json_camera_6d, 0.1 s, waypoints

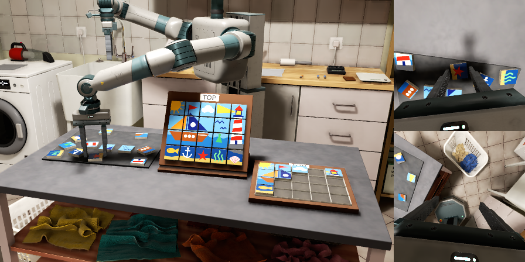R -435 -380 1926, 0 94 35, -17 -34 92, 128. L -381 83 1446, 0 94 34, -99 4 -11, 60. Base. Camera 610, 0 -94 -35
{"right": {"position": [-0.435, -0.380, 1.926], "rotation": [-0.986, 0.058, -0.156, -0.166, -0.342, 0.925], "gripper": 0.128}, "left": {"position": [-0.381, 0.083, 1.446], "rotation": [0.114, 0.343, -0.932, -0.993, 0.037, -0.108], "gripper": 0.060}, "base": [0.000, 0.000, 0.000]}

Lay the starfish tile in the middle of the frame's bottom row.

{"right": {"position": [-0.435, -0.380, 1.926], "rotation": [-0.986, 0.057, -0.156, -0.166, -0.343, 0.925], "gripper": 0.128}, "left": {"position": [-0.381, 0.087, 1.449], "rotation": [0.106, 0.341, -0.934, -0.994, 0.031, -0.102], "gripper": 0.060}, "base": [0.000, 0.001, -0.001]}
